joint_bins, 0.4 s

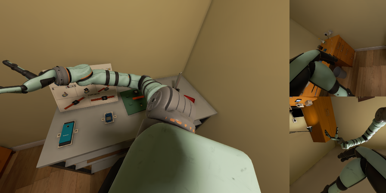R joints 35 55 -21 115 -20 29 -27, 481 -118 1278, 71 46 54, -52 85 -3, 81, tips 13 -10 103, 18 89 104, 3 90 105. L joints -3 139 17 109 134 -56 48, 444 319 1258, 0 0 -100, -100 0 0, 81, tips 13 10 103, 18 -89 104, 3 -90 105. Torso joints 312. Base. Head -67 46. Camera 55 -74 1441, 23 -64 -74, -92 -39 6

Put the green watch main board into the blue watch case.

32 130 189 139 209 63 224 255 128 128 128 128 128 128 128 128 128 127 128 128 127 128 128 128 255 128 128 128 128 128 128 128 128 128 128 128 128 128 128 128
